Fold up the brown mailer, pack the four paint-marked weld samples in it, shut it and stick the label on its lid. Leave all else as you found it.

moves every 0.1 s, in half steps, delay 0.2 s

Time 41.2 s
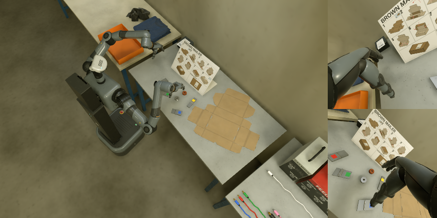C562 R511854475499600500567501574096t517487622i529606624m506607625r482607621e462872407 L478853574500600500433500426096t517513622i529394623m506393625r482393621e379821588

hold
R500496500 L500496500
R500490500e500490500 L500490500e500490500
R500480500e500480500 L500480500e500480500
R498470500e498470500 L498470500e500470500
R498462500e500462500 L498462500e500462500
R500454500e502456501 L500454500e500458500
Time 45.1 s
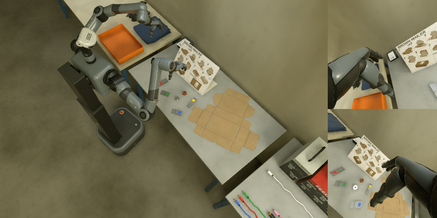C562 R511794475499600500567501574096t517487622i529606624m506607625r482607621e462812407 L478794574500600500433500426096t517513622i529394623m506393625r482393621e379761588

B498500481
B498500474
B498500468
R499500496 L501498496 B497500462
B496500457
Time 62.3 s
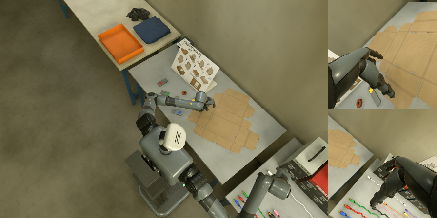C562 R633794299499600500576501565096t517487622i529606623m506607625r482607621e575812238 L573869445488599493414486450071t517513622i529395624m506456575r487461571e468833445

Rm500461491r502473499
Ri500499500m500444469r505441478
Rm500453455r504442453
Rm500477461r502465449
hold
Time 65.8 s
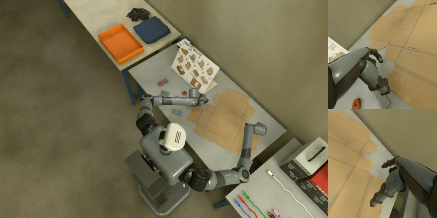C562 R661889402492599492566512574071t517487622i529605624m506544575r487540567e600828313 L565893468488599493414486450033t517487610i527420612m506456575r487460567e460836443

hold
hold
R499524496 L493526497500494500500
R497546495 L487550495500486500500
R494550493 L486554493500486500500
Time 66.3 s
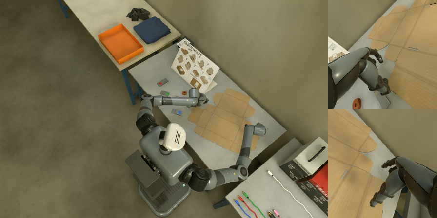C562 R661891402493599493566510574071t517487622i529605624m506544575r487540567e599829313 L565893468488599493414487450033t517487610i527420612m506456575r487460567e460837443

R497536495 L492540494500492500500
R497528495 L492530494
R497522495 L497520495
R498512499
R500504500
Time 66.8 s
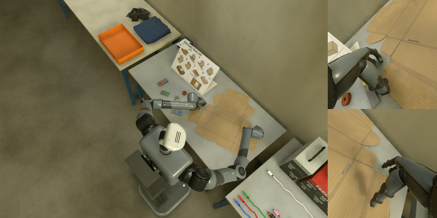C562 R660901400493599492567510574071t517487622i529605624m506544575r487540567e597832314 L562904466489599492419486443033t517487610i527420612m506456575r487460567e459841439

hold
hold
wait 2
L500504500
L500506500
hold
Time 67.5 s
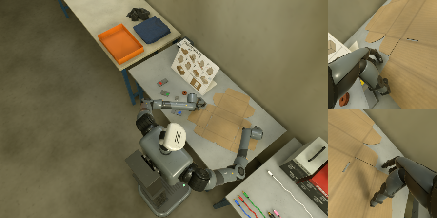C562 R660902400493599492567510574071t517487622i529605624m506544575r487540567e597832314 L562905466489599492419486443033t517487610i527420611m506456575r487460567e459841439

L498504499
hold
hold
R500504500 Li500500501
R500506500
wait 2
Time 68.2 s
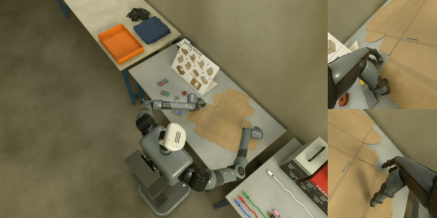C562 R660903400493599493567510574071t517487622i529605623m506544575r487540567e597832314 L562905466489599492419487443032t517487610i527420611m506456575r487460567e459841439

hold
hold
R500502500
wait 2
R500506502
R500508502
Ri500498500
Ri500497501 Li500500501
R498508500i500496501
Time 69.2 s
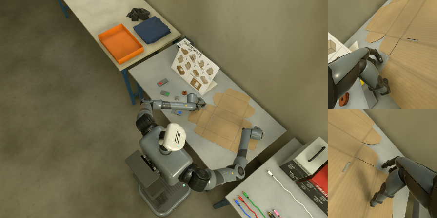C562 R660903400494600493567509574071t517487622i529605624m506544575r487540567e596833315 L562905466489599492419487443033t517487610i527420612m506456575r487460567e459841439

R498508500i499495502
Ri499494502 Li500499501
Ri499492502
R498508499i499492502
Ri499492502 L500506500 B494500499
Ri499492502 B481500496
Ri499490502 B466500491
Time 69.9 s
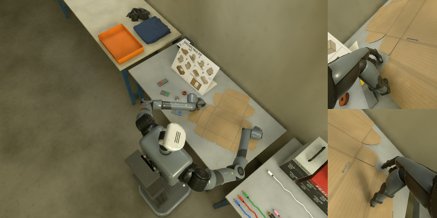C562 R660903400494600494567508574070t517487622i529603624m506544575r487540567e596833314 L562905466489599492419487443033t517487610i527420612m506456575r487460567e459841439

Ri499488503 B453501486
Ri499488503 B445501484
Ri499488503 B443501484
B446501486
B453501488
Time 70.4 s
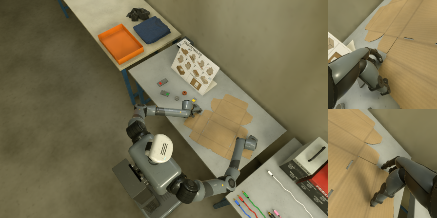C562 R643903376494600495570508571067t517487622i528598626m506544575r487540567e576833293 L548905446489599493416487447033t517487610i527419612m506456575r487460567e444841424

Li500501500 B465500492
Ri499495501 B480500496
Ri500497500
Ri500498500
Ri500500499
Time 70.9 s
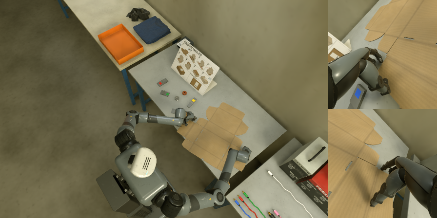C562 R632903361494600495572508569066t517487622i528595627m506544575r487540567e562833280 L539905434489599493415487450032t517487610i527420612m506456575r487460567e435842415

Ri500503499
Ri500505499
R501512498i500503500 Li500497501
Li500497500
Ri500503500
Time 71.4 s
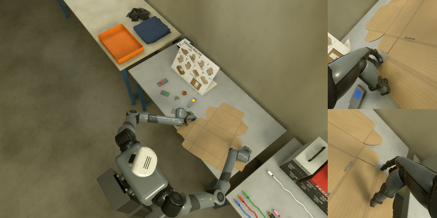C562 R632903362494600495572508569065t517487622i528593626m506544575r487540567e563833280 L539905434489599493415487450032t517487610i527421611m506456575r487460567e435841415

Ri500504499
Li500497501
R500504498500500500500i500505499 L502502501
R496504491 L502502500
R487502480 L500504498500502500500
R476502467497500503500 L495504495
R465500457 L492504494500504502500
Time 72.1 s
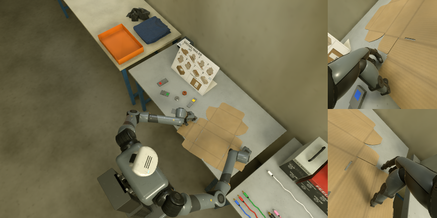C562 R631903360494600495572508569068t517487622i528599625m506544575r487540567e563834276 L540905434489599493414487450032t517487610i527420611m506456575r487460567e435841415

R462500453i500499500 L492504492
R461502454499498502500 L492506492499504502500i500500501
R458502452497498503500 L492506492498504500500
R456502453i500498500 L492506492500504502500i500501501
R455502455i500497501 L490506492500504502500
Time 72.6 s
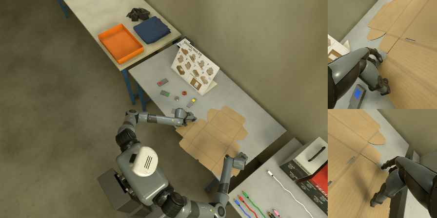C562 R621903347493600493571510570068t517487622i528600625m506544575r487540567e560836258 L538905432489599493413487453034t517487610i527418611m506456575r487460567e433841415

R453502456497498503500i500496501 L490506492499506502500
R451502458e487490445 L490506494i500502501
R454502461i499496501 L490506494499504502500
R455502465499500504500i500496501 L488506494500504502500
R460502470497500505500 L490506494500504502500
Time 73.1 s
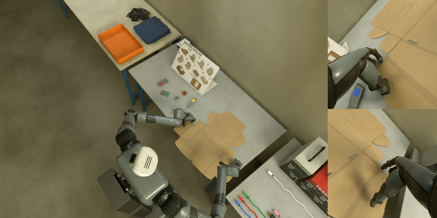C562 R609902336493599492570511570068t517487622i528599625m506544575r487540567e556835243 L536905431488599494411487456033t517487610i527420612m506456575r487460567e431841416

R470502478 L493506496i500501501
R480504486
hold
L496506501
R500504500
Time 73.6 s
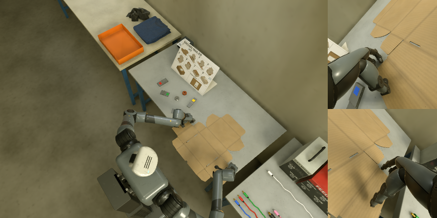C562 R602902331491599491570512570067t517487622i528597626m506544575r487540567e554834236 L535905430488599494410487458032t517487610i527420612m506456575r487460567e430840416

hold
R498504499t500505502i499494501 L496506499
R495504497t500510502i499491499 L493506497
R493504496t500512501i500497499 L491506496
R492504494t500512500i501505499 L491506496
R503494503500494500500t500507499 L500498498499506502500i500499500
R522474524502484500500t500505496 L520480506498516499500
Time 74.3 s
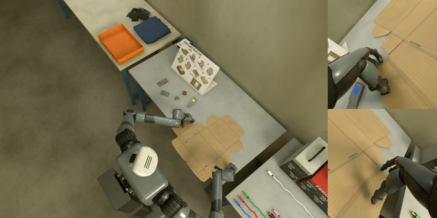C562 R600902330491599491570513570054t517498625i528594625m506544575r487540567e553834235 L534905430488599494410487458032t517487610i527420612m506456575r487460567e428840416

R533466537504468499500t500508490 L537470510499530494500
R526482539508452500500t500505493 L540476505498548490500
R512498536512440499500t500503493 L536490496497560488500
R510502535512436499500t500503495i500499501 L535492492497564486500i500501500
R510502533512436499500t500505500i499491501m500500499r500500499 L533494492497564486500
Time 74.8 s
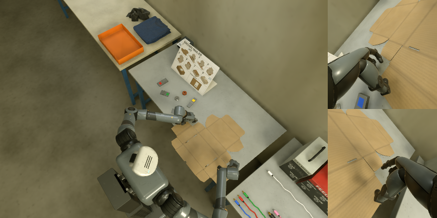C562 R605898337493600494548509588046t517509616i528600625m506544575r487540567e559829240 L541901430491599495402490485033t517487610i527419612m506456575r487460567e434835420

R510504535512436499500t500500499i500498500m500500499 L536494494497564486500
R510506535512436499500t500501497i500495499m500499500 L535496492497564488500
R511504537512436499500t500500496i500493494m500500501 L536494494497564486500
R510502535512436499500i499489492 L536492494497564486500
R510504535512434497500 L536492494497564486500
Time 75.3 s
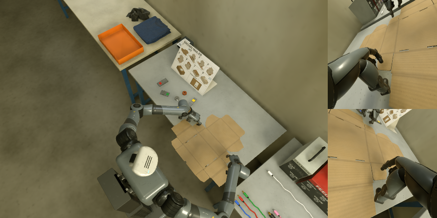C562 R608899346496600502490497599039t517512612i528593625m506543575r487540566e565828256 L550900428500600496410502543032t517487610i527420612m506456575r487460567e448831421

R507502529510448498500i500496493 L529496493498552490500
R501502514506474501500t500501500i500496496 L515498494499528494500
R500500502502492500500t500509499i499490499m500500497r500500498
Rt500499500i500499498m500500499r500500501
Rt500498500i500501497r500500501
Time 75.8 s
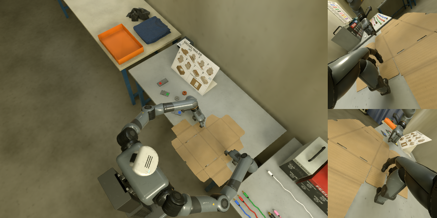C562 R610900354494599509450489586032t517513610i527581614m506544575r487540566e566829273 L558899427507599491436511576032t517487610i527420612m506456575r487460567e464830417

Rm500500501
Rm500500501
R501500498 L500502502
hold
L500500500
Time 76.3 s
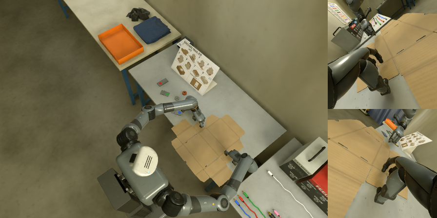C562 R610900354495599509450489586032t517513610i527580612m506544575r487540567e566828273 L558898427507599492436511576032t517487610i527420612m506456575r487460567e464830417

R500500500
hold
R500504502 L500502500
R491524506 L499522494
R484546512 L498546490
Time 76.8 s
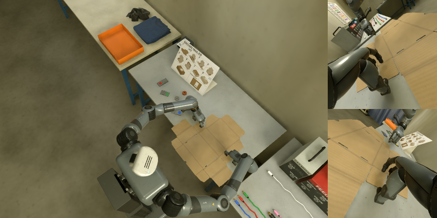C562 R610899353495599509450489586032t517513610i527580612m506544575r487540567e566828273 L558899427507599492436511576032t517487610i527420612m506456575r487460567e464830417

R485542514 L502542489
R491522514 L506522490
R491510512 L507506488
R489508513t499499501 L507506486
L506504490
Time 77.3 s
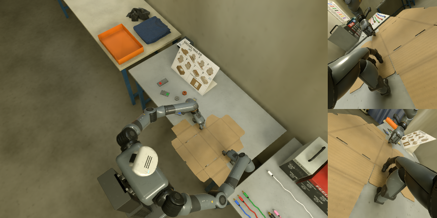C562 R608906356495599509450490586032t518513609i527580612m506544575r487540567e564831278 L558906425507599492436510576032t517487610i527420612m506456575r487460567e467833414

Rt500499502
L505506495t500499500
R495510505
Rt500501501
R497500505499500502500 L503496497500500500500t500498500
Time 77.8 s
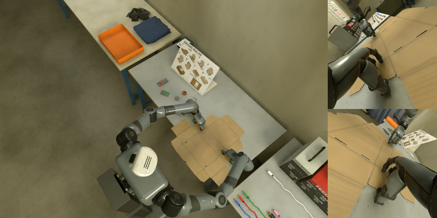C562 R607906357496600509450490586034t517511610i527580612m506544575r487540567e564831278 L559905424507600493436510576034t517489610i527420612m506456575r487460567e467833413

R497488505498500500500 L503484495500500502500
R494474508498498499500t500502501 L506470492503500503500
R488462511495498497500t500503500 L509460486505500505500
R482454521495500495500 L513454476505500505500t500497499
R478452530497502497500t500505498e510480491 L519454469e499480513
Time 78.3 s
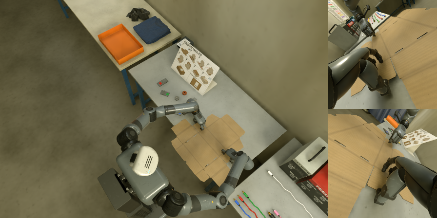C562 R606903358496600506450493586035t517510612i527580612m506544575r487540567e565830275 L559902423504600495435507576034t517489611i527420612m506456575r487460567e465831416

R473456543502508501500 L530456460498492499500t500496498
R469462554507518504500t501507497 L537464455495482495500
R467476561514530509500 L544476451489470490500t501495498
R471494562521540510500t500507498 L545492457484460485500
R480510554525548509500 L541504466483452481500
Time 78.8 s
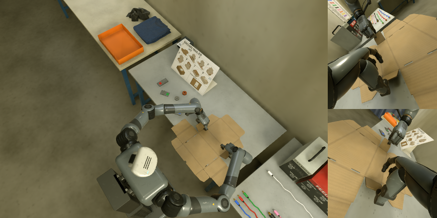C562 R601889366499600506459494591034t517512610i527580612m506544575r487540567e567827271 L566888415506600496428506569032t516487609i527420612m506456575r487460567e463829418

R486514546526552506500 L536510471485448479500t501501502
R490520535525552502500t498498502 L531518476489448480500t499502502
R489518533525550500500t499497502 L528520477491448479500t499503502
R486522528522548499500t500497502 L522520479495450479500
R485524524518548496500t500497501 L518524481497452480500
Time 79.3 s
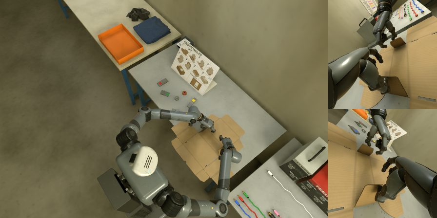C562 R597891379501597526502474597029t517516609i527580612m506544575r487540567e561837264 L576890407524597492408525530031t518486610i527420612m506456575r487460567e454839414

R490530519513546495500 L514530489499454486500t500501501
R497532513509544496500t500498500 L511532493500456492500
R501532506505540497500 L508532498501460496500
R500530502502534500500t501499500 L504530501501464498500
R500522500500522500500 L500520502502478500500e507522449
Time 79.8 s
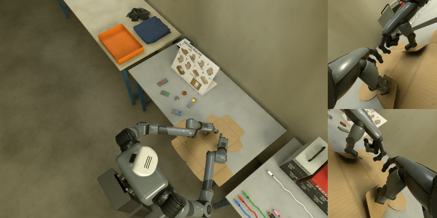C562 R595898385515593533539463584033t517513610i527580612m506544575r487540567e538858270 L581896404537593503407537491033t517488611i527420612m506456575r487460567e453859390

R500510500500510498500 Le502506483
Lt500501499
L500504500500498500500
hold
Rt501499501
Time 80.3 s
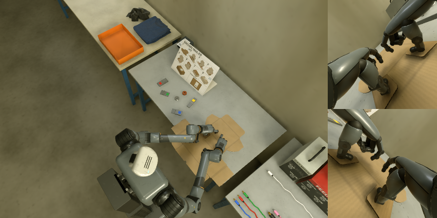C562 R596901385520593531550463578033t517512610i527580612m506544575r487540567e532862273 L581900404536593509410537479033t517487610i527420612m506456575r487460567e454862383

R501500498500498500500 L500496502500502500500
R504478493500480500500 L494472508500524500500
R509450484500458500500 L487444513500546500500
R513436474496448501500 L477434518499556504500
R513440468493450504500t499500500 L472440521500552510500t500499500
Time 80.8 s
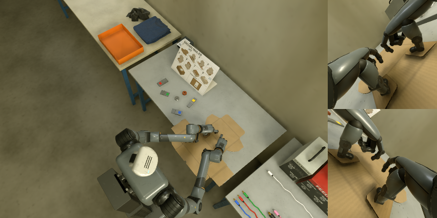C562 R596897384517593533542463583033t518512611i527580612m506544575r487540567e542856267 L580896405537593505408537489033t517488610i527420612m506456575r487460567e451856396

R514444464489454505500e593388466 L467446526501548512500e498386605
R510448463484450504500e565408487 L461452526502548516500e503404573
R489456472482446502500t500501499 L446462515502544518500
R454470486477450499500 L421480504502524518500
R419488498475456498500 L398500495504504518500
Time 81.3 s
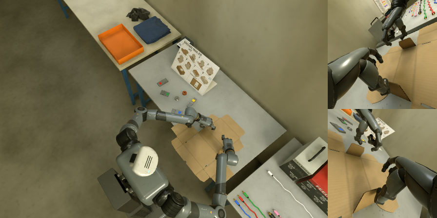C562 R598884375501596528500472596033t517512611i527580612m506544575r487540567e564831259 L571882411526596492409527532032t517487610i527420612m506456575r487460567e448831421

R399500505472460496500 L389510489506496517500
R399512505474464494500 L388512485506494517500
R421532504478472495500 L390518478503494514500
R447556502485480497500 L393524472503494512500
R472576502492490500500 L397528462502494510500
